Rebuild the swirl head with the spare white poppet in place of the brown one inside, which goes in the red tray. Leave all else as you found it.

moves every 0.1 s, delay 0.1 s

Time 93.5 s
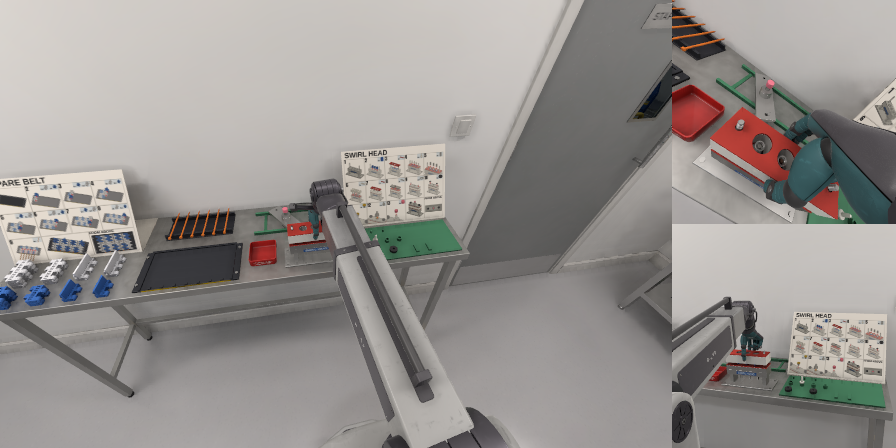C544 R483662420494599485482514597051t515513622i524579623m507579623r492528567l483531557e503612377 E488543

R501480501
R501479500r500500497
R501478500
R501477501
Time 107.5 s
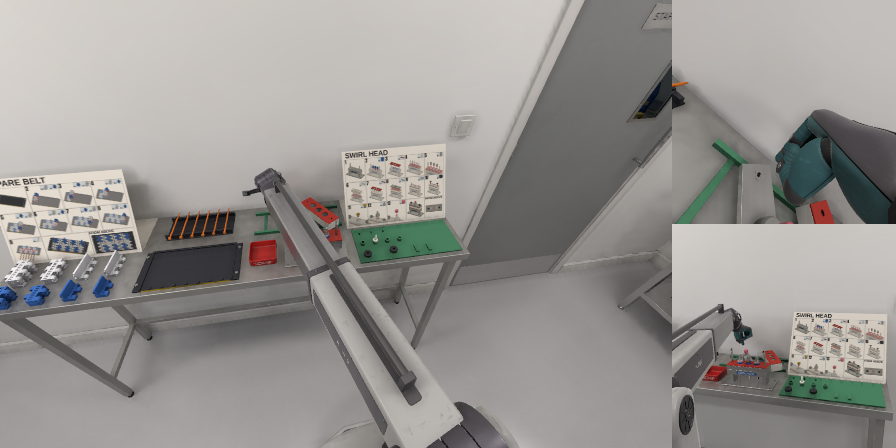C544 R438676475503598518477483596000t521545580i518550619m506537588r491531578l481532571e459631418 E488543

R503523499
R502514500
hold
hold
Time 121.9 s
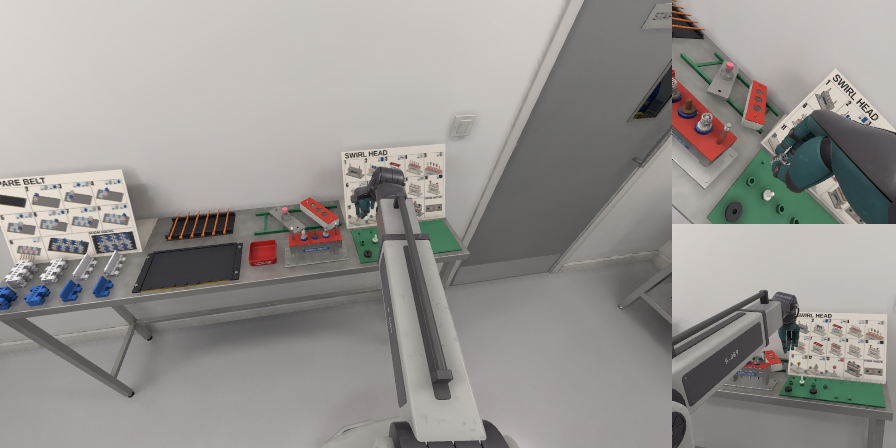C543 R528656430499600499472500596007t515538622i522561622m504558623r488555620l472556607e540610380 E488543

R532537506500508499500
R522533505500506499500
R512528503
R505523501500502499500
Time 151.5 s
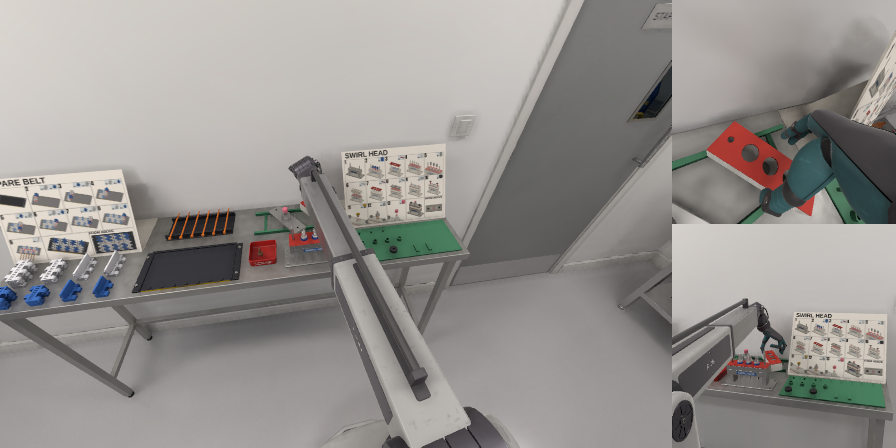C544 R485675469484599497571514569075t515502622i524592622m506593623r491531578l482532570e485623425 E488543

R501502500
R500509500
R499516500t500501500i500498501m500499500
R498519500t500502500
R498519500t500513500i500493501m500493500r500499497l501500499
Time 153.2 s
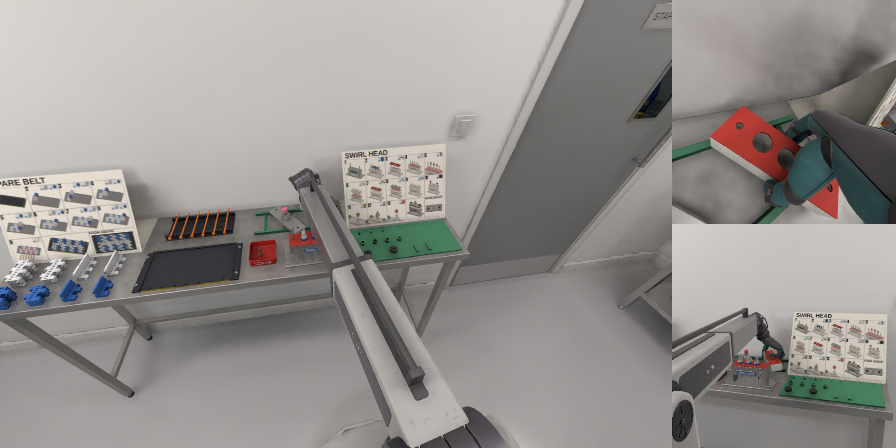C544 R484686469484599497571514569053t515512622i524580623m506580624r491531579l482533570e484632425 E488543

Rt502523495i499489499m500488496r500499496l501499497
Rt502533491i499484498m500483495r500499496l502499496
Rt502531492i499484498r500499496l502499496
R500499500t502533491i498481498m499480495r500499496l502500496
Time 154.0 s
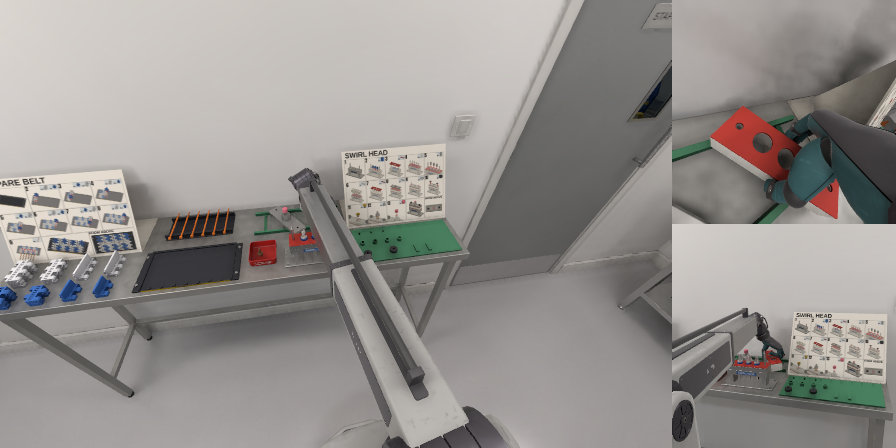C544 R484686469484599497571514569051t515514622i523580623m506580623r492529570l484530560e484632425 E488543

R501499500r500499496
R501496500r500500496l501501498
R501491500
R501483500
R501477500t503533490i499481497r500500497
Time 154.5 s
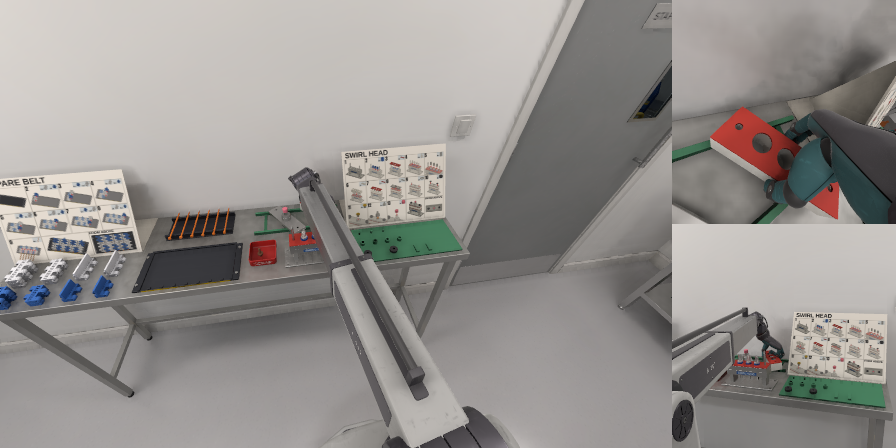C544 R484684469484599497571514569051t515514622i523579623m506580623r492528566l484531557e484630425 E488543

R501467499
R501461498500499500500
R501457494500498500500
R500456491500496500500
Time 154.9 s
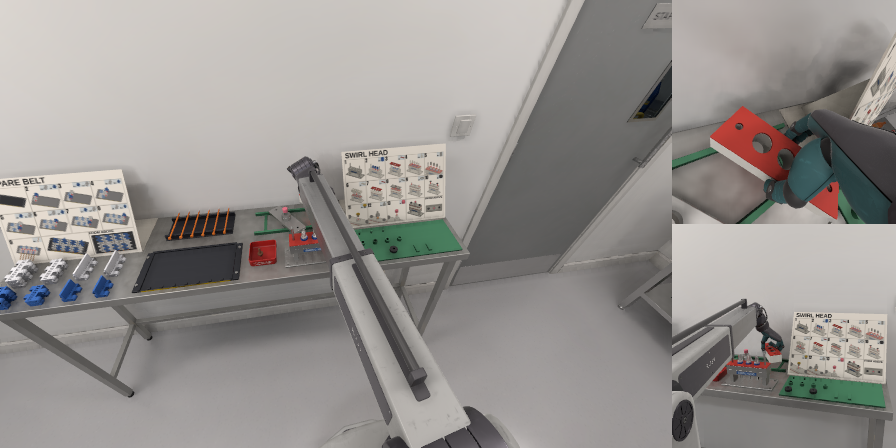C544 R484671468484599497571514569051t515514622i523579623m506579623r492528565l484531557e484617423 E488543

R500455488500495500500
R501457485500493500500
R501462477500488500500
R500468470500483500500
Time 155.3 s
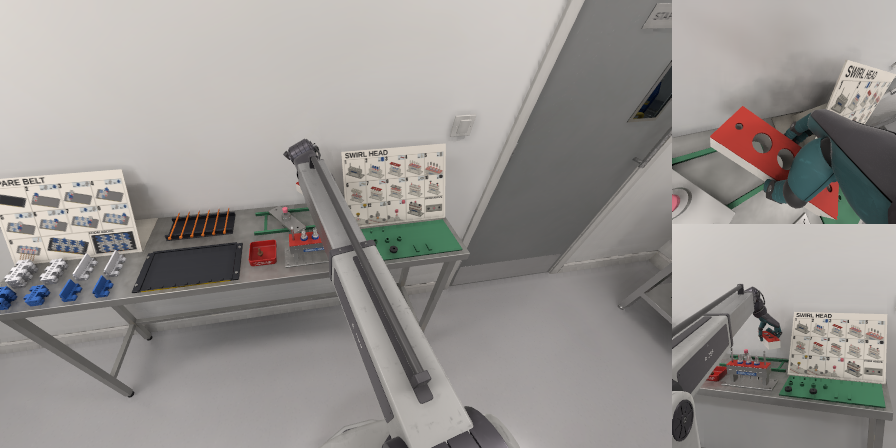C544 R484653462485599495565514575051t515514622i524579623m506579623r492528565l484531556e486603416 E488543

R500479466500480500500
R500489464499479500500
R500495463499478500500
R500499463499477501500
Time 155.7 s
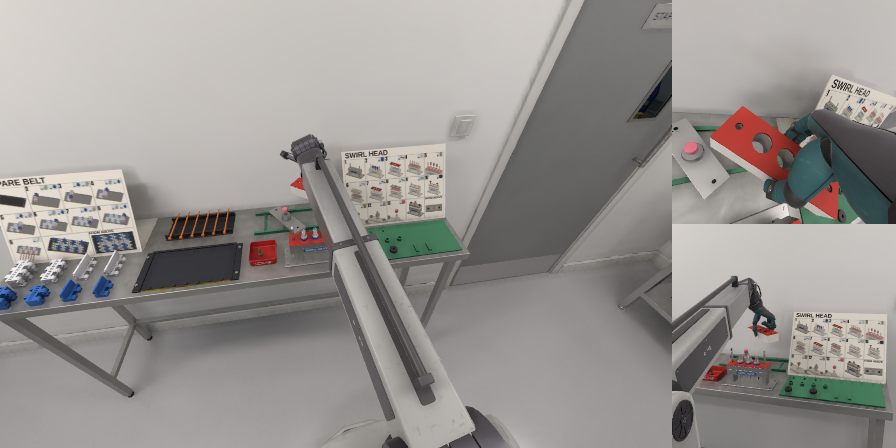C544 R484646448487599491540513590051t515514622i524579623m506579623r492528565l484531556e492598400 E488543

R501501464500477501500
R501501464500477500500
R500500464499477500500
R500500465499478500500
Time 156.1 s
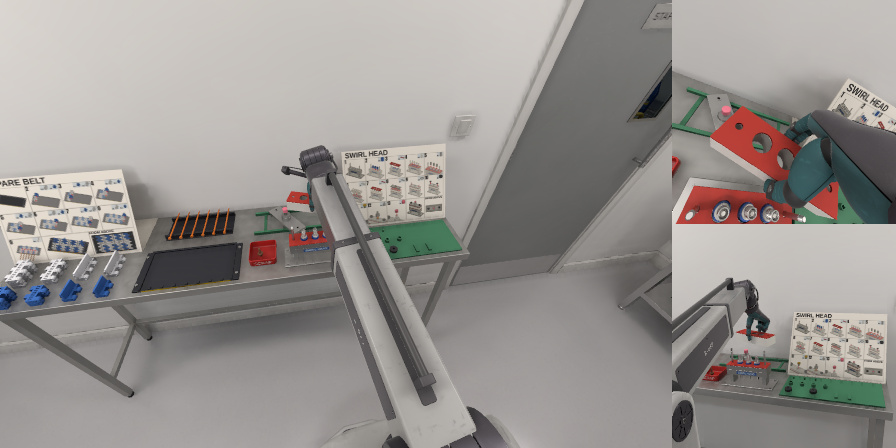C544 R484647430491599487504513599051t515514622i524579623m506579623r492528565l484531556e499599386 E488543

R501500470499481501500
R501500476499485501500
R501499487499492500500
R500498496500497500500
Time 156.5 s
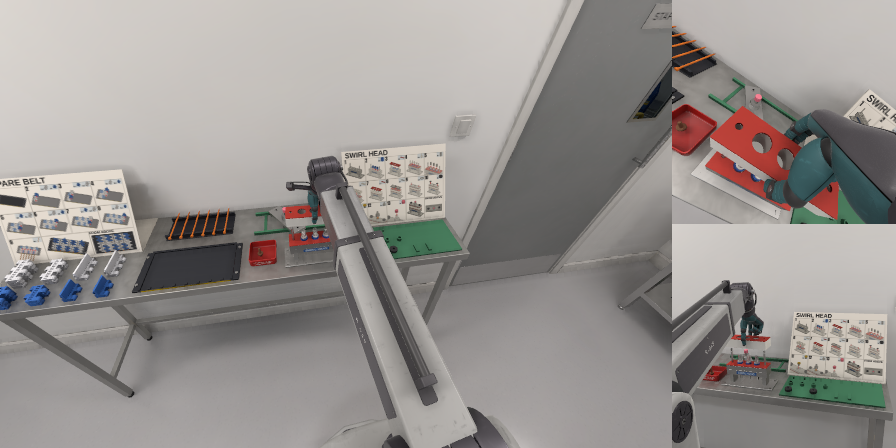C544 R484647420494599485483514598051t515514622i524579623m506579623r492528565l484531556e503600377 E488543

hold
R501499501
hold
hold
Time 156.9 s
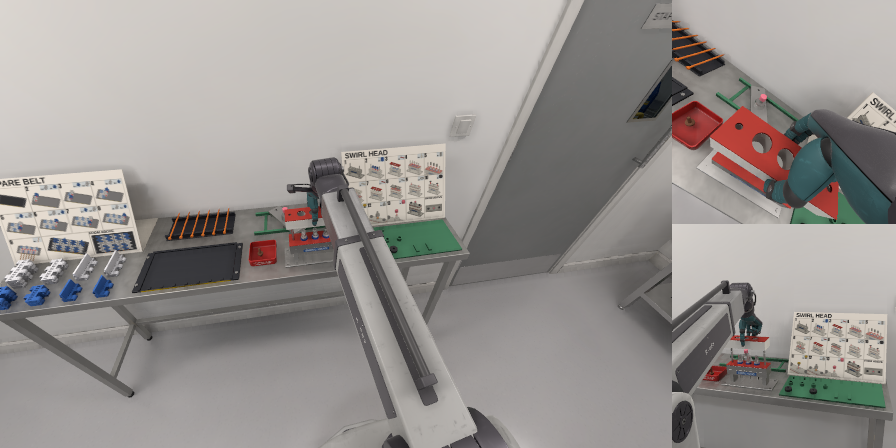C544 R484647420494599485482514597051t515514622i524579623m506579623r492528565l484531556e504600377 E488543

hold
R501499501
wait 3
R501501500
R500503501499500500500
R500504501
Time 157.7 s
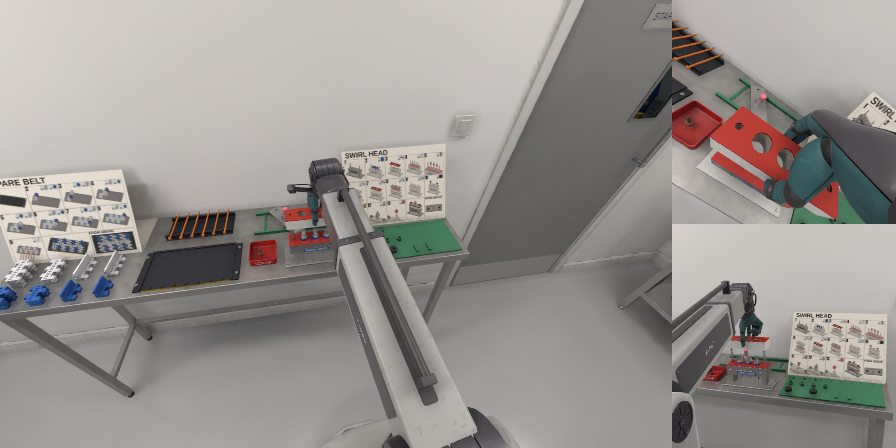C544 R484648420494599485482514597051t515514622i524579623m506579623r492528565l484531556e504601378 E488543

R500503501
hold
R501500501
Rt502533490r500501497
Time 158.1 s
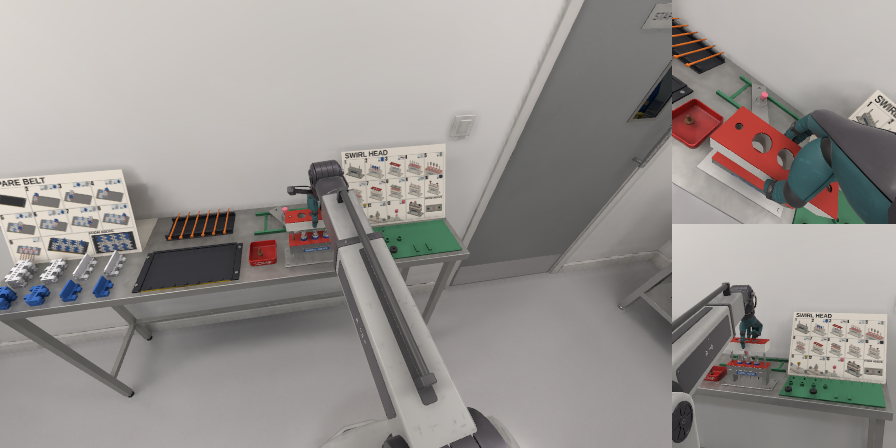C544 R484650420494599484482514597051t515514622i524579623m506579623r492528565l484531556e503601378 E488543

hold
R501499500
R501501500500499501500
R501502500
R501503501
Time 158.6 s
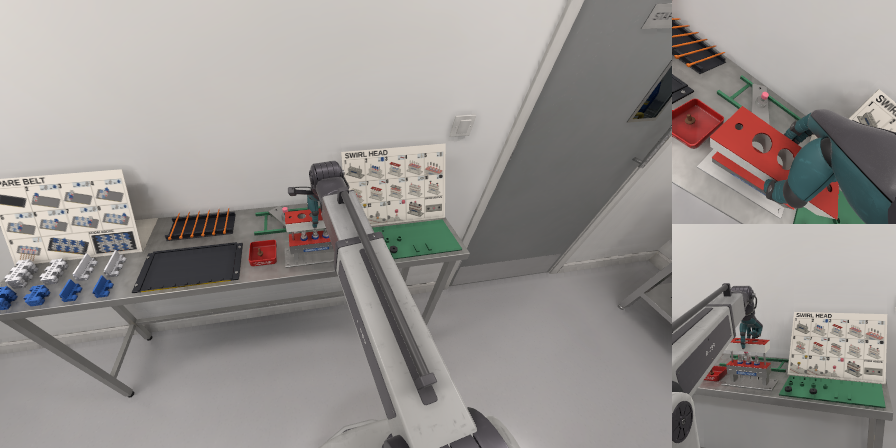C544 R484651420493599484481514597051t515514622i524579623m506579623r492529564l484531556e504602378 E488543

R501503501
R501502500
hold
hold
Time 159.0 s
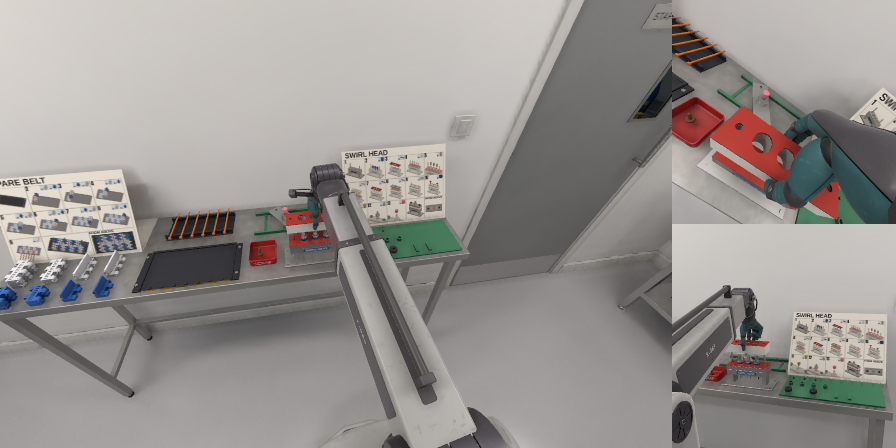C544 R484652420493599484481514597051t515514622i524579623m506579623r492529564l484531556e504603378 E488543

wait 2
R501501501
R500504501
R500506501
R501505501
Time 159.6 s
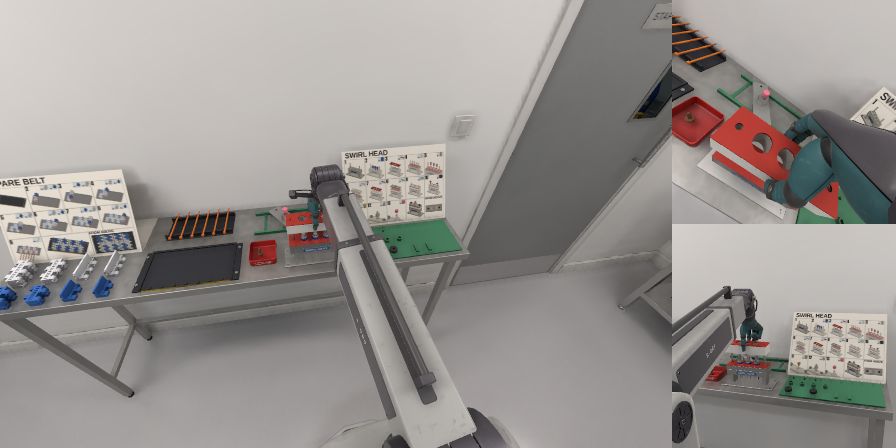C544 R484653420493599484481514597051t515514622i524579623m506579623r492529564l484531556e504605378 E488543

R501503500
hold
hold
hold
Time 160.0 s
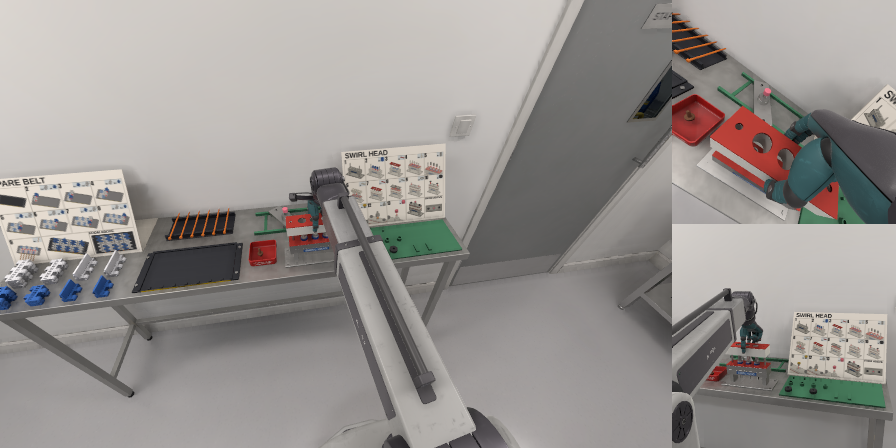C544 R484655420493599484481514597051t515514622i524579623m506579623r492529564l484531556e504606378 E488543

R501504501
R501510501
R501513501500501500500
R501513500
R501513500
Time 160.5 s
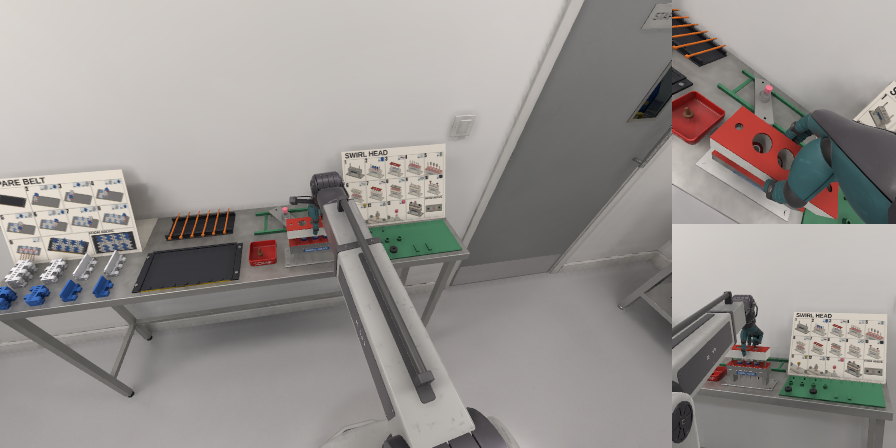C544 R484659420493599484482514597051t515514622i524579623m506579623r492529564l484531556e504610378 E488543

R501513500
R501510501
R501507501
R501505500
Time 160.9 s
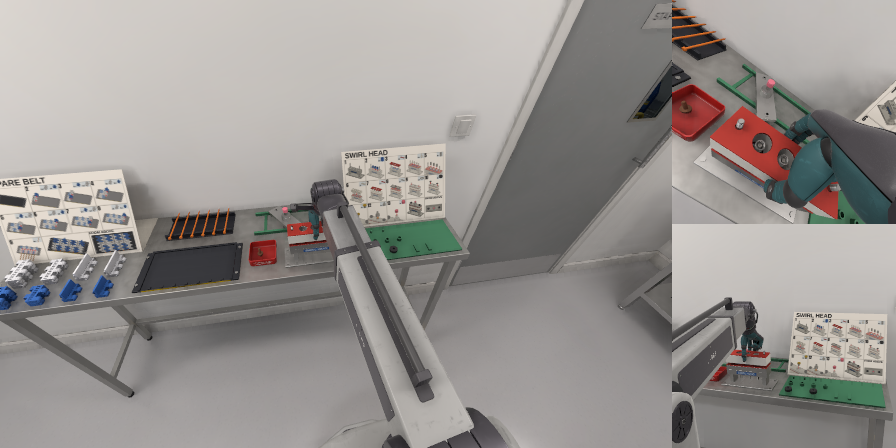C544 R484665420493599484482514597051t515514622i524579623m506579623r492529564l484531556e504614378 E488543

R501504500
hold
R500500501
hold
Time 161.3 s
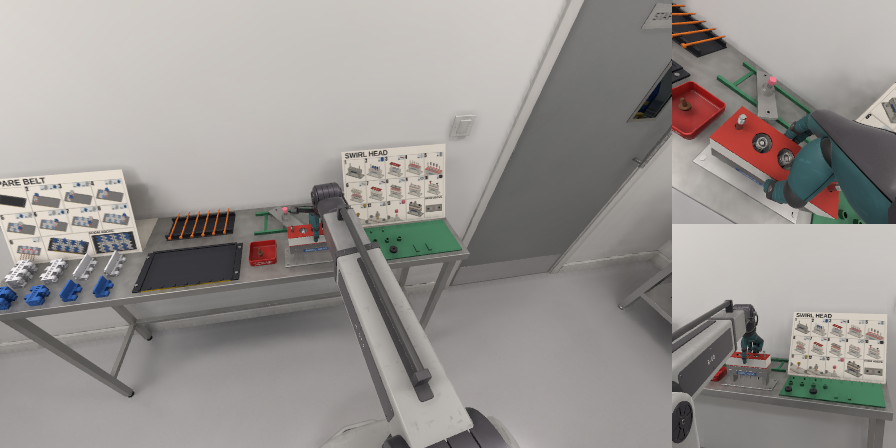C543 R484666420493599484482514597051t515514622i524579623m506579623r492529564l484531556e504615378 E488543

hold
R501501501t501517496i500491499m500490498r500500499
Rt501500500i500500501m501500500r500500501l501500500
Rt500499500i500501500m500501500r499500500l500500499
R500501501r500500499l499500500
Rt499500500i500500499m499500500r500500499l500500501
Rt500499500i500501500m500501500l500500501
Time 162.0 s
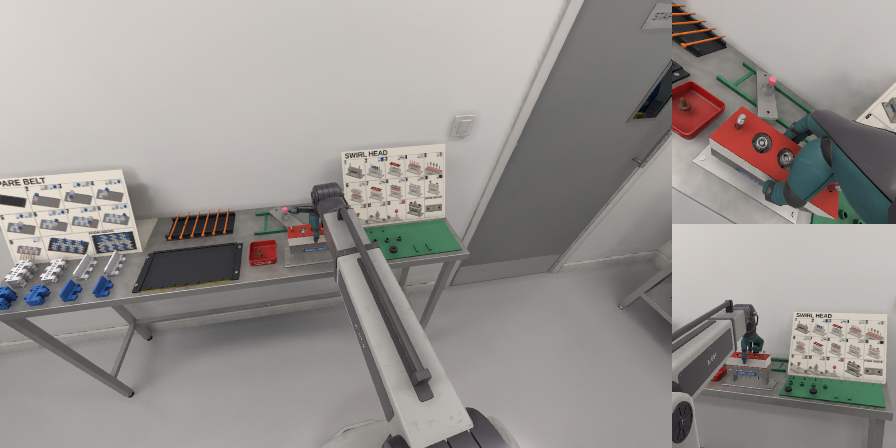C543 R484666420493599484482514597055t515511623i524581623m506581623r492529565l483531556e504616378 E488543

Rt500496500i500505500m500505500r500500501
Rt500493499i500508500m500509500r500500503l500499505
Ri500507500r499501509l500500509
Rt500497500l500500506
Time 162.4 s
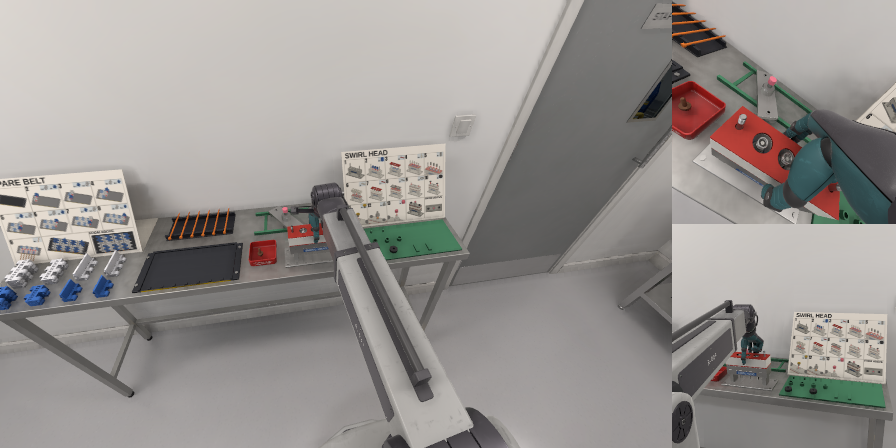C543 R484667420493599484482514597069t515505622i524589623m506589623r492529569l483530561e504616378 E488543

Rr499501506l499502508
Rt500501500r500501503
R501495502t500498500i500503500m500503500r500501503l500501505
R502485503r500501502l500501504
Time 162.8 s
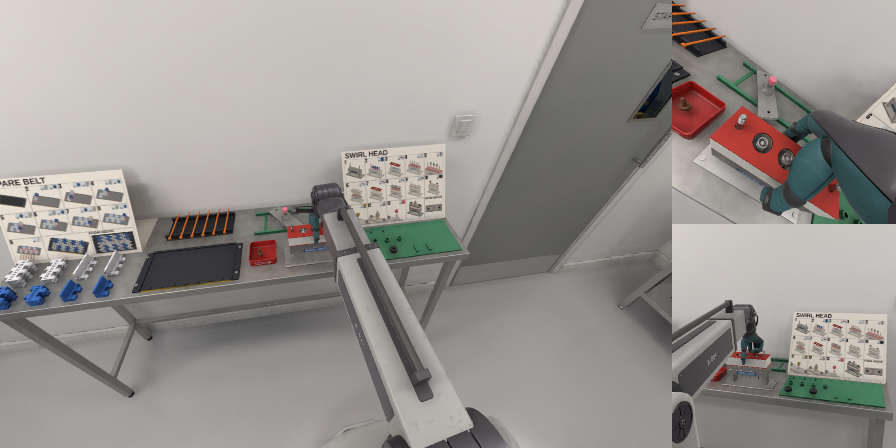C543 R484666420493599484482514597072t515504622i524590623m506591623r492530576l482532568e504615378 E488543

R501475507500501500500r500501502l500501502
R498467512501504500500l500501502
R488469523502512500500
R475480534503521501500
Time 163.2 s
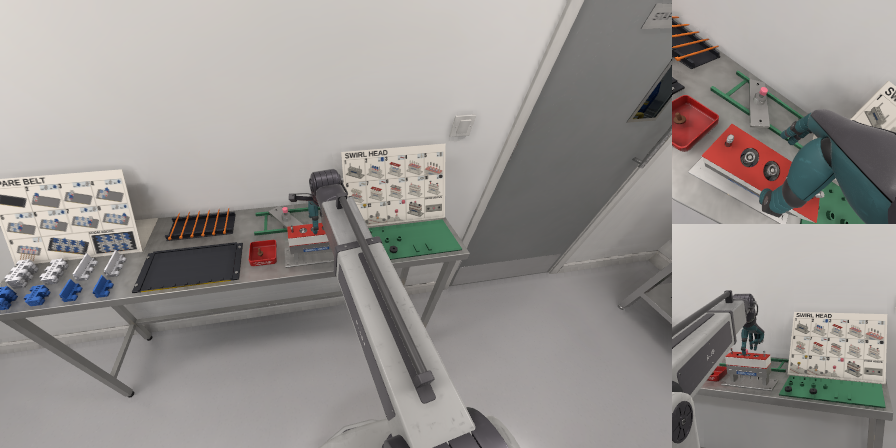C543 R482654425492599486490513599076t515502622i524593622m506593623r491531578l482533570e501605382 E488543

R466494543505528501500
R462504545506532501500
R463514544506532501500
R467523541506531500500
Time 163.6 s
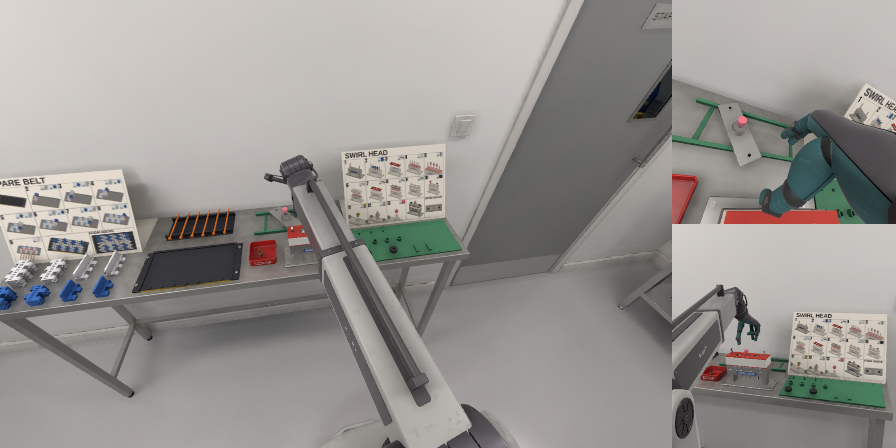C543 R467654443487599497532507595076t515502622i524593622m506593623r492532579l482533570e479607394 E488543

R472531537505528499500
R475535534504526499500
R480533528503522500500
R486526521503517500500
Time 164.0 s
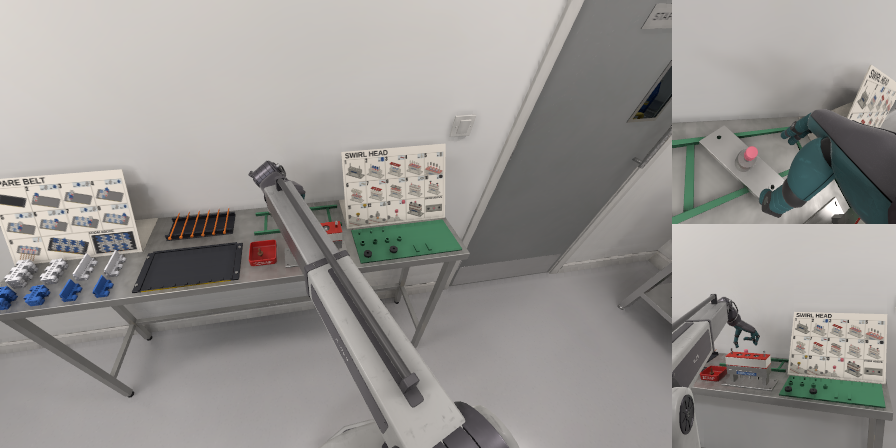C544 R456667457489599507564502577076t515502622i524593622m506593623r492532579l482533570e459619408 E488543

R492516512502510500500
R497507505
hold
R501499501500500500500
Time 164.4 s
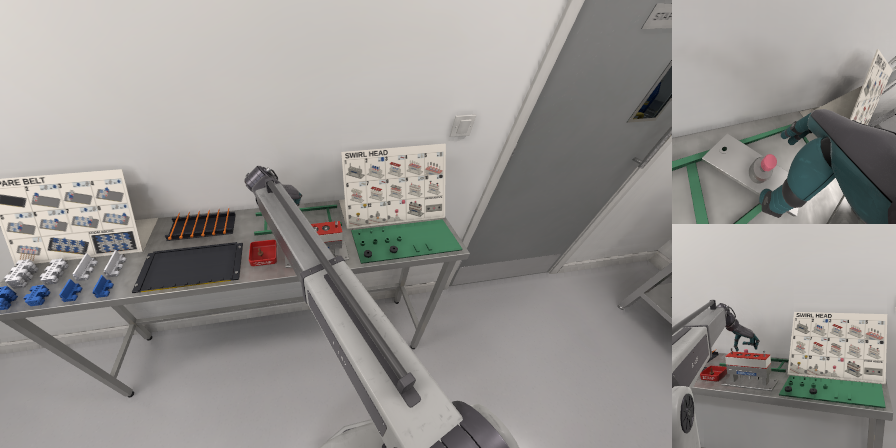C544 R454671460490599510571500570076t515502622i524593622m506593623r492532579l482533570e455623411 E488543

hold
R501504501
R500512501
R499521502
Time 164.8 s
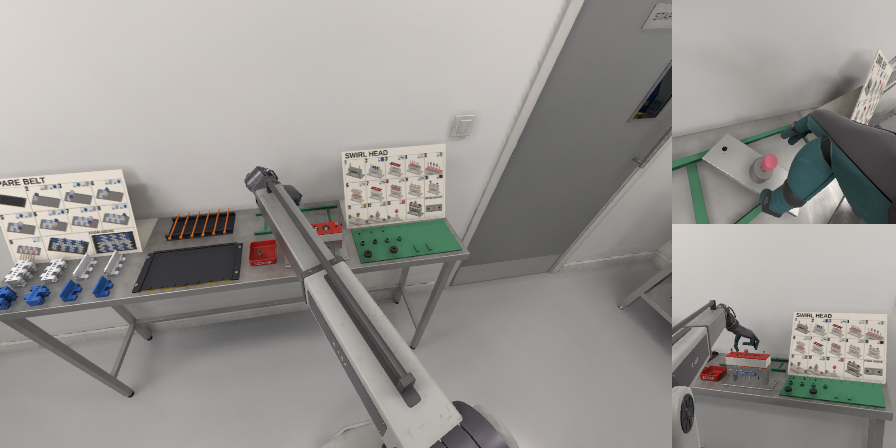C544 R453673461490599510571500570076t515502622i524593622m506593623r492532579l482533570e454625412 E488543

R498527503
R499528503t500503500i500497501m500497500
R499523503t501513500i499494501m500494500r500499498l501500499
R499518502t500501500i500499500m500499500r500500499l500500501
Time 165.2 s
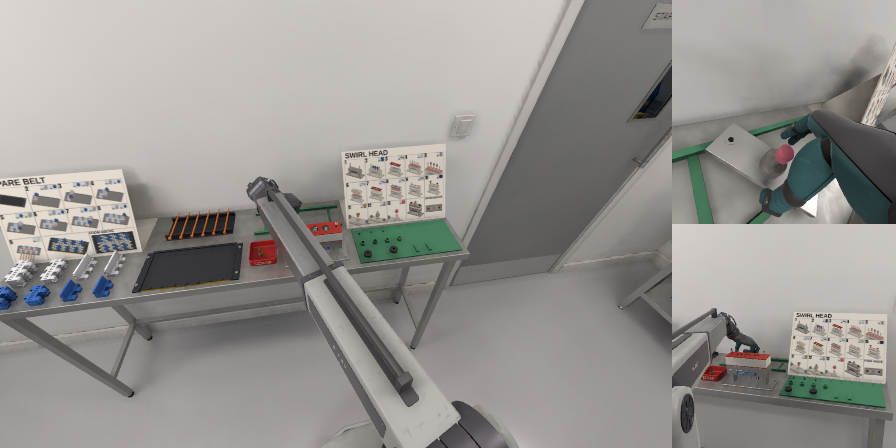C544 R452684462490599510571500570069t515506622i524590623m506590623r492531578l482533570e453634413 E488543

R499514501t500503500i500498501m500498500l500500501
R500509501t500496500i500501500m500501500l500500501
hold
Ri500501500
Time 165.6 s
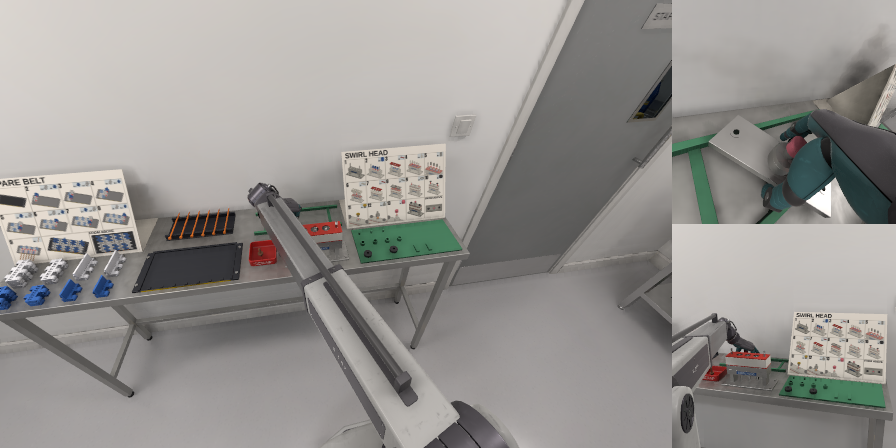C544 R452688462490599510571500570069t515506622i524589623m506590623r492532578l482532571e453638413 E488543

R501500500t500502500i500499500m500498500
Rt500506499i500496500m500495499
Rt500509500i500493500m500492500
Rt500510500i500491500m500490500
Rt500502500i500490500m500489500
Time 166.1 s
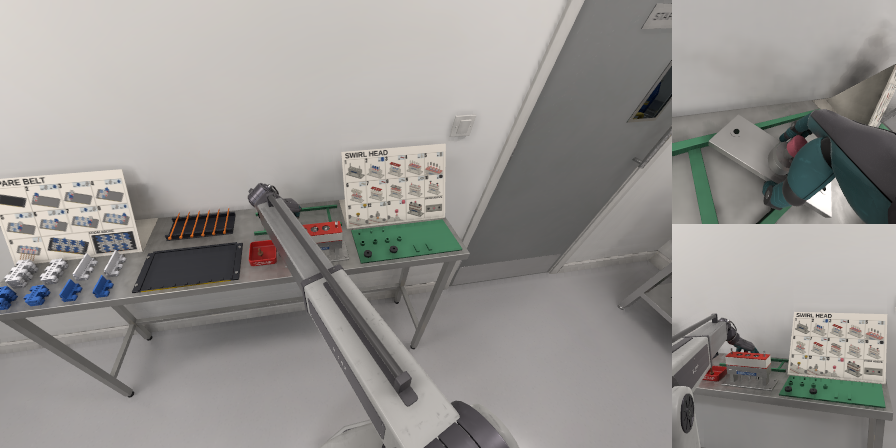C544 R452688462490599510571500570055t515512622i523582623m506582623r492532578l482532571e453638413 E488543

Rt500495500i500489500m500489500
Rt500505499i500497500m500496499
Rt502528494i499490499m500489496r500499496l501499497
Rt504547485i498481497m499481493l502499496
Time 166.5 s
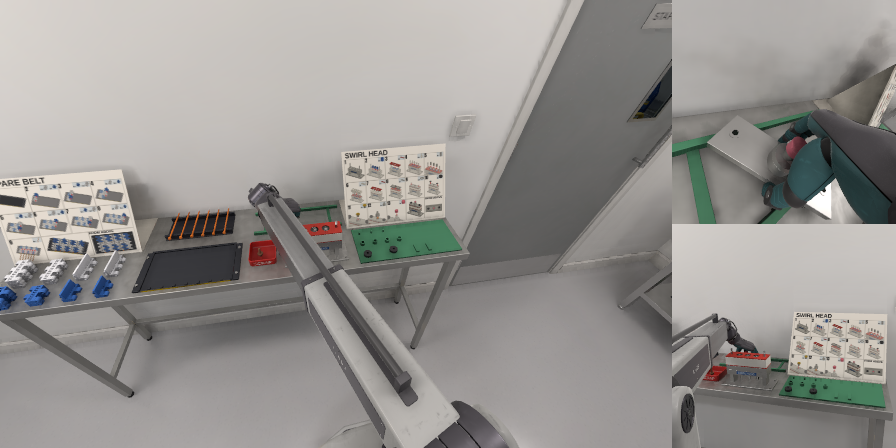C544 R452688462490599510571500570051t515512622i524578623m506578623r492531577l482532570e453638413 E488543

Rt505548481i498476495m499476491r500499496
Rt505549480i498471494m499472490r500499496l502500496
Rt505549479m499471490r500499496l501499496
Rr500499496l501499496
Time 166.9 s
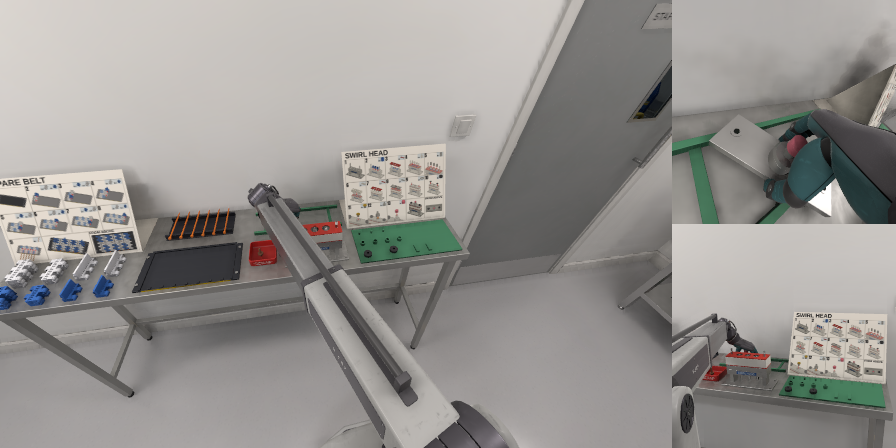C544 R452688462490599510571500570049t515514623i524578623m506578623r492530573l483531564e453638413 E488543

Rm500472490r500499496l501499496
R501500501r500499496l501500496
Rt505549478r500499496
Rr500499496
R501499501r500500496l500501498
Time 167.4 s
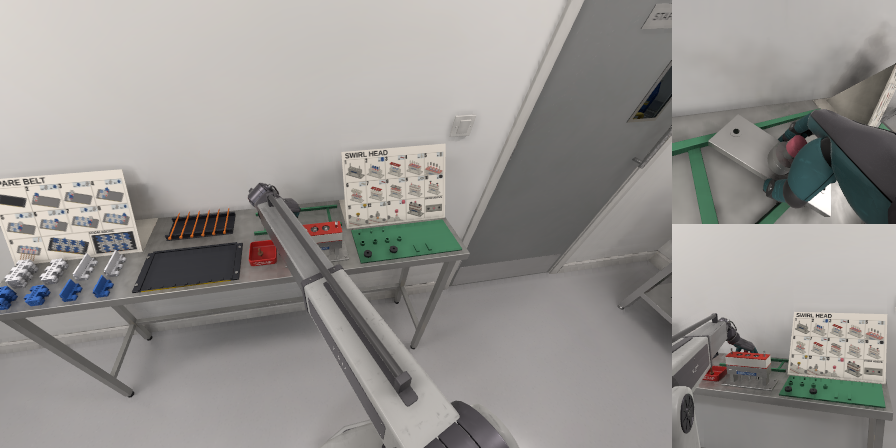C543 R452688462490599510571501570049t516514623i525578623m507578623r492528567l484530558e453638413 E488543

hold
R501498501
R501497501r500500497
R501496501
R501494501
R501493501
R501491500
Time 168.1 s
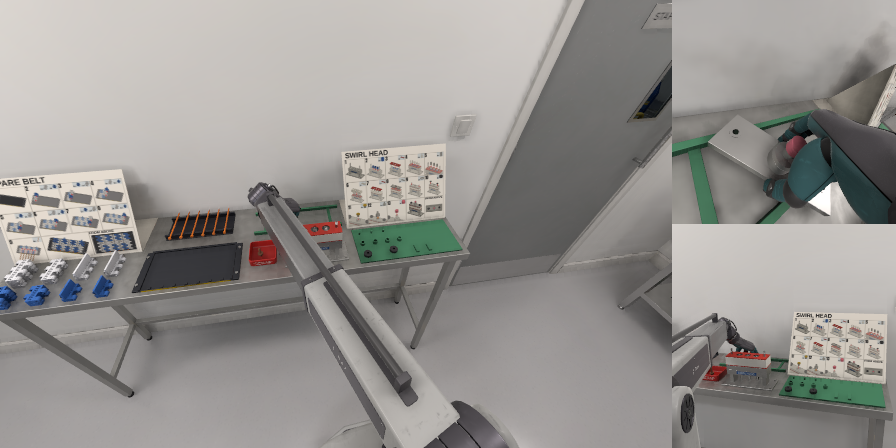C544 R452688462490599510571501570049t515514623i525578623m507578623r492529564l483531556e453637413 E488543

R501490499
R501490499
hold
R501491500t507549477i496472493m498471489
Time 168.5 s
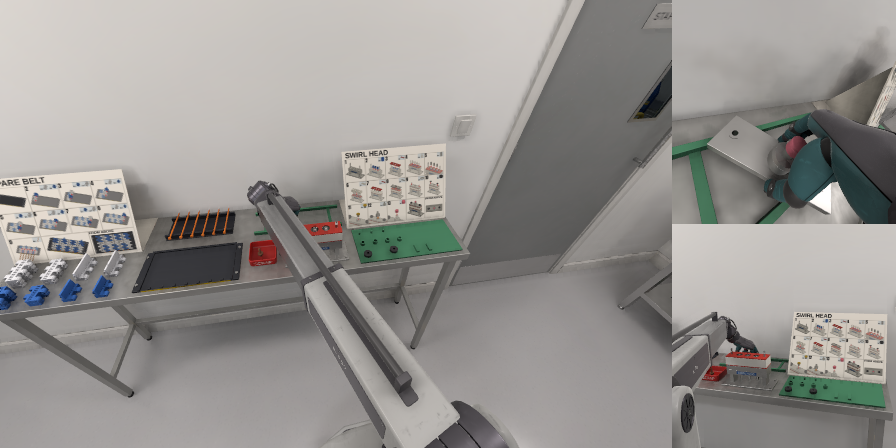C544 R452686462490599510571500570049t514514623i525578623m508578623r492529564l483531556e453636413 E488543

hold
hold
R502487499500501501500
R502476500499502501500
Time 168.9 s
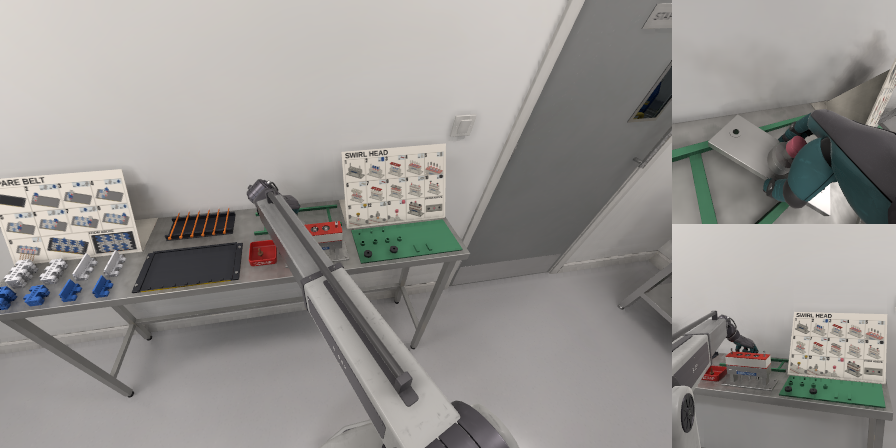C544 R452685462490599510571500570049t516514623i524578623m507578623r492529564l483531556e453634413 E488543

R503465499499501502500
R504460498499500502500
R506455494499499501500
R508453492500497501500
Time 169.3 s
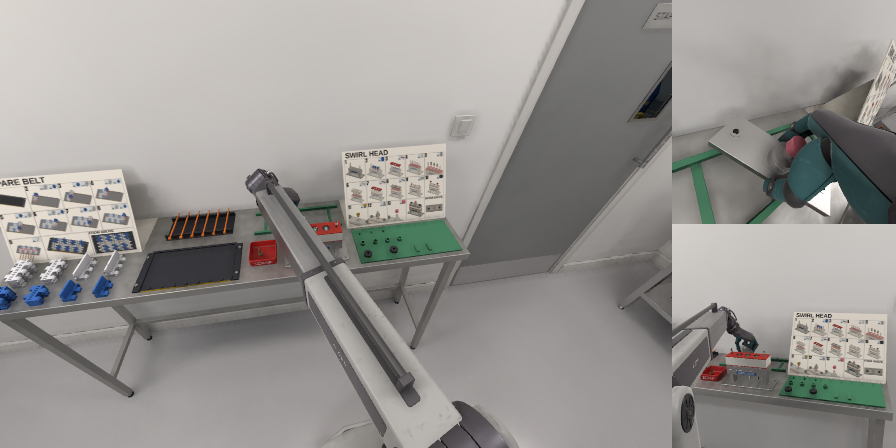C544 R453672461488599508572503569049t516514623i524578623m507578623r492529564l483531556e455621413 E488543

R510454488500494500500
R513456485500492500500
R517461479500488500500
R521468474500484500500
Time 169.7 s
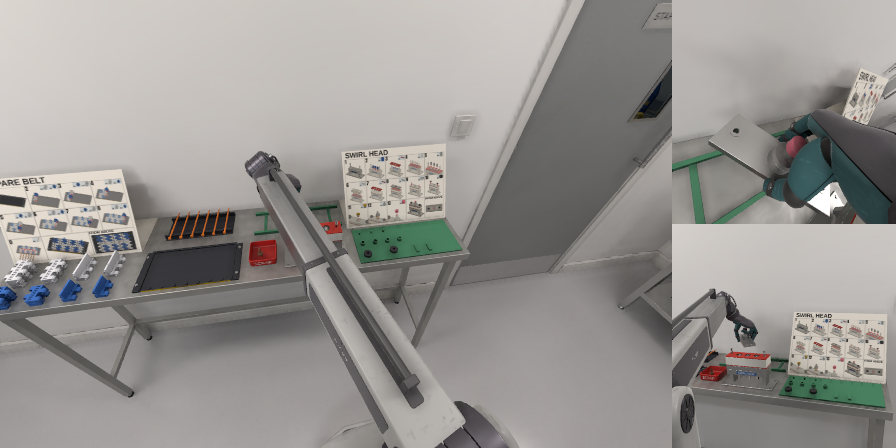C544 R457655456487599507565503576049t516514623i524578623m507578623r492529564l483531556e462606406 E488543

R524479470500481500500
R526488468500479500500
R527494468500478501500
R526497467500477501500
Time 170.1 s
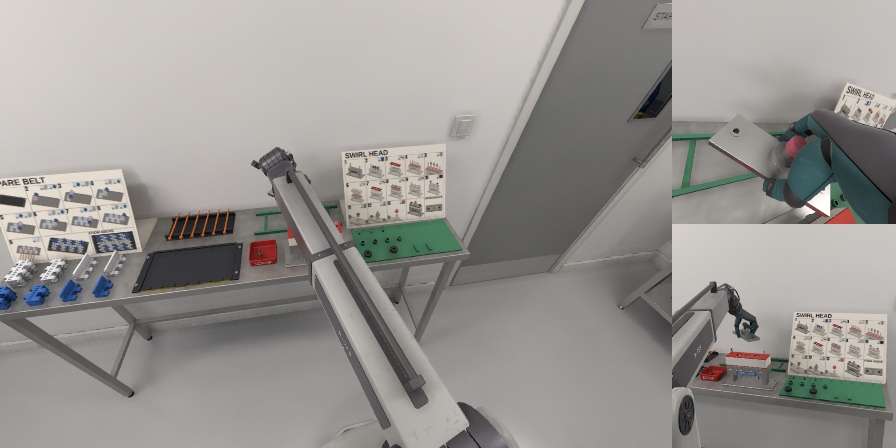C544 R466648444486599503541503591049t516514623i524578623m507578623r492529564l483531556e479603391 E488543

R526498468500477500500
R526498468500478500500
R526498468499478500500
R525498469499479500500
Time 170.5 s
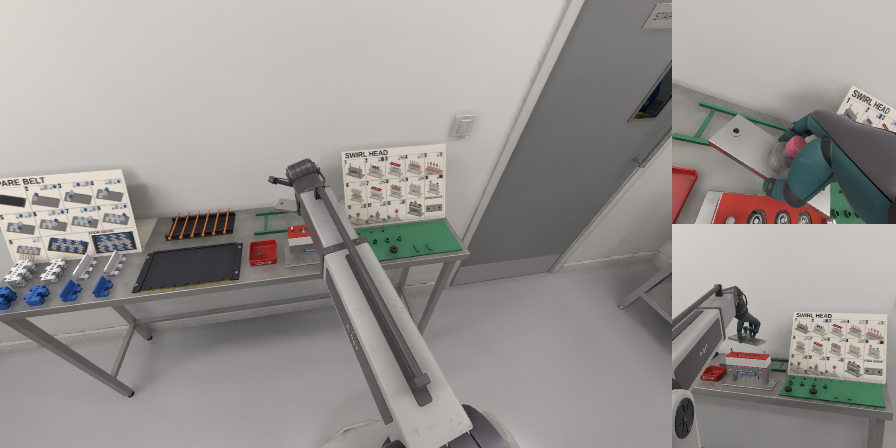C544 R477649430485599499510502600049t516514623i524578623m507578623r492529564l483531556e497604378 E488543

R521497474499482500500
R516497481500486501500
R510497490500492501500
hold
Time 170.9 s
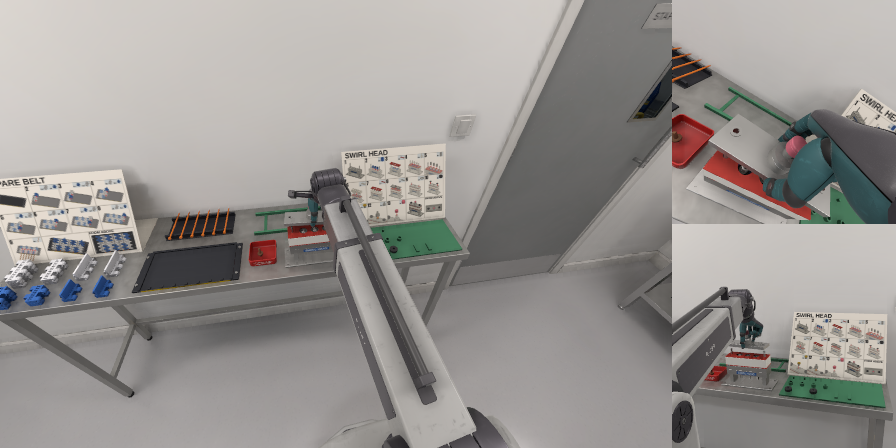C544 R484650420486599496485502599049t516514623i524578623m507578623r492529564l483531556e507604372 E488543

R501496501499500500500
hold
hold
R501499500500499500500
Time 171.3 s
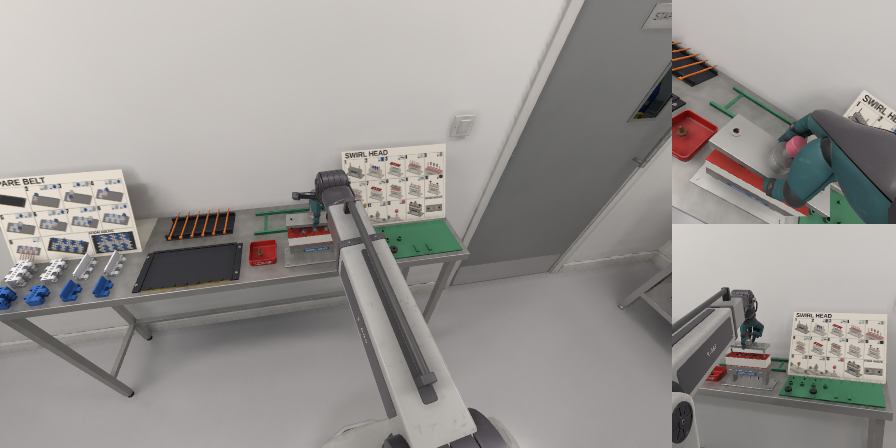C544 R485650420486599495485503599049t516514623i524578623m507578623r492529564l483531556e507604372 E488543

R501502499500498500500
R501503499500498499500
R501502500500498499500
hold
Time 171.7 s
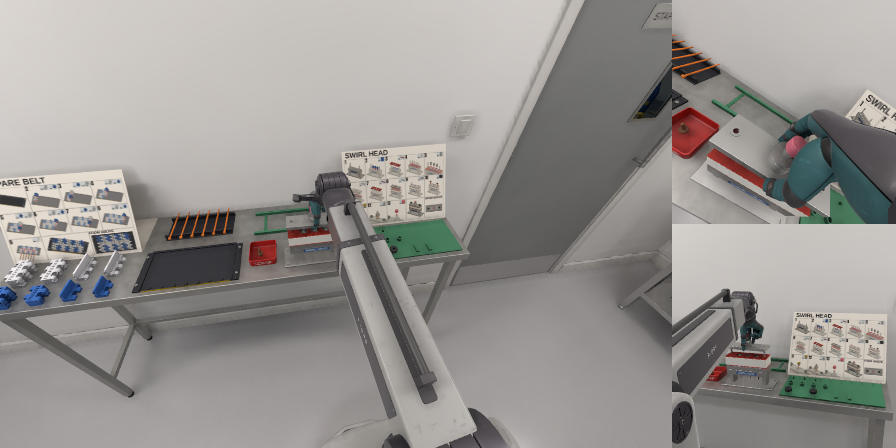C544 R484652420487599495482503598049t516514623i524578623m507578623r492529564l483531556e507606372 E488543

hold
hold
hold
R501499500
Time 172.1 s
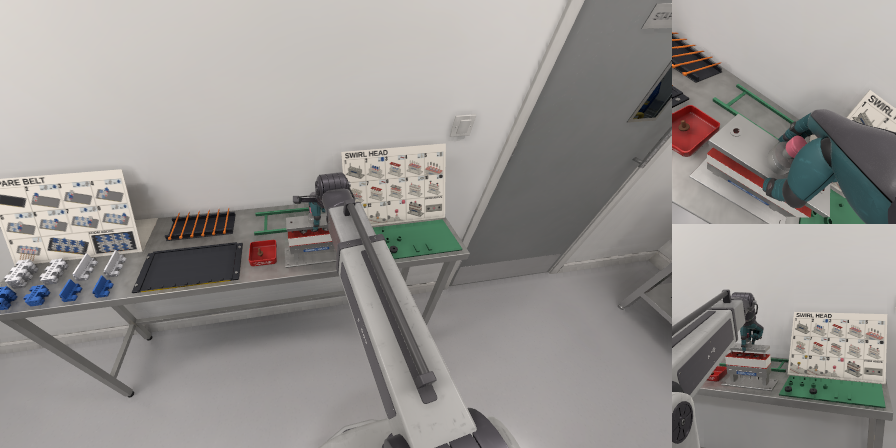C544 R484652420487599495481503598049t516514623i524578623m507578623r492529564l483531556e507606372 E488543

R501501500
R501502500
R501501500501499501500
hold
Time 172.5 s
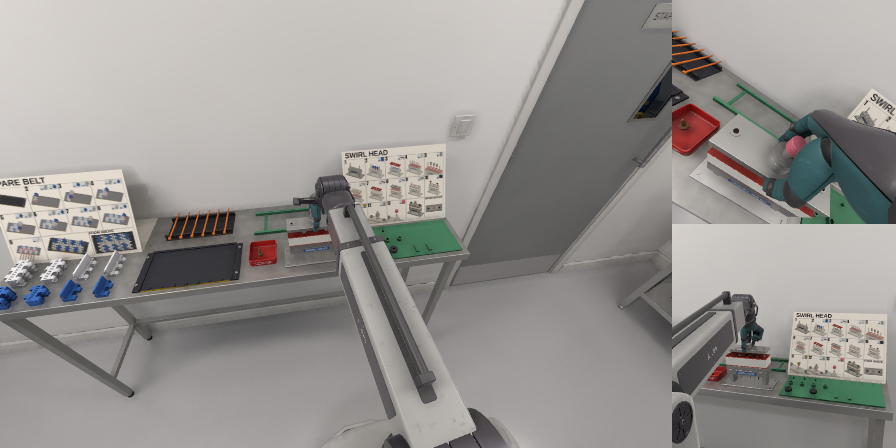C544 R484654420487599495481502598049t516514623i524578623m507578623r492529564l483531556e508608372 E488543

R502497500500500500500
hold
hold
hold
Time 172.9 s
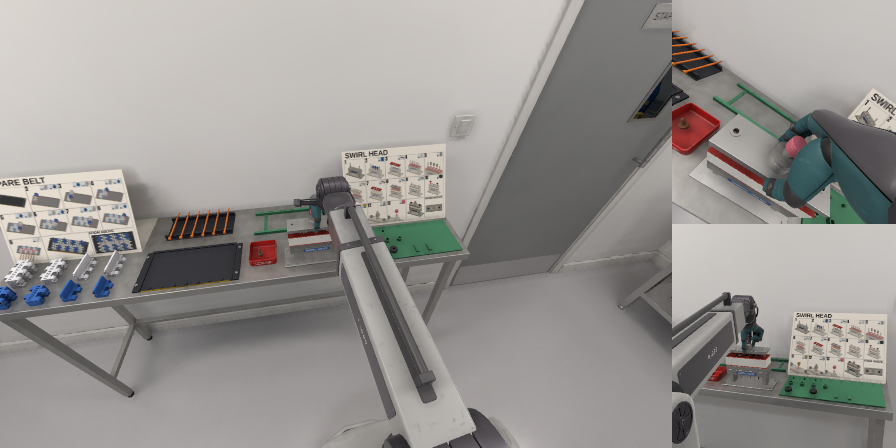C544 R485654420487599495481502598049t516514623i524578623m507578623r492529564l483531556e508608372 E488543

hold
R501496500
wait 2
R501498499
R501501499
R501503500
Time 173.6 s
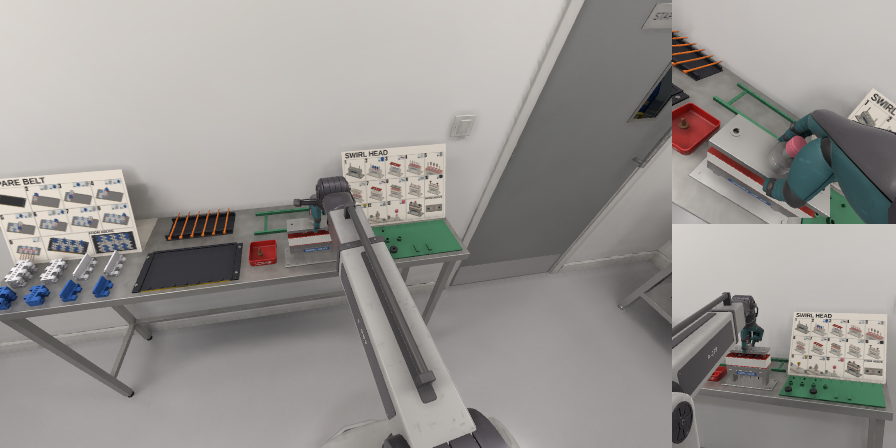C544 R485655420487599495481502598049t516514623i524578623m507578623r492529564l483531556e508609372 E488543

R501503501
R501501500
hold
hold
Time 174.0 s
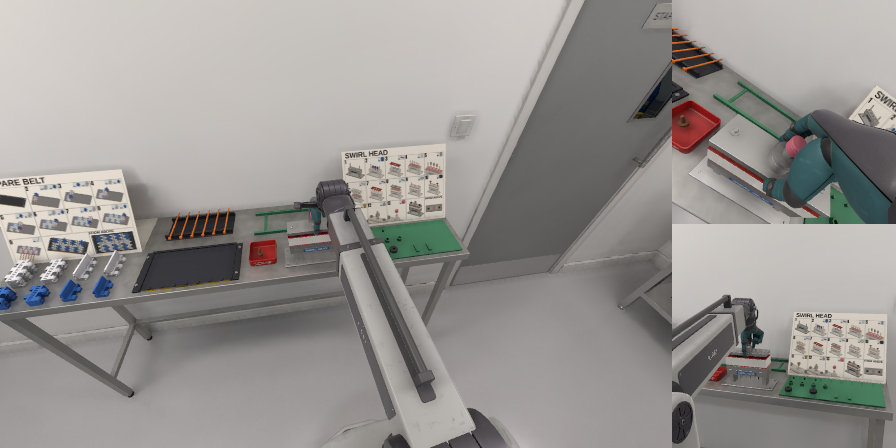C544 R484657420487599495481502598049t516514623i524578623m507578623r492529564l483531556e508610372 E488543

hold
R501499500
R501501500500500499500
R501502501
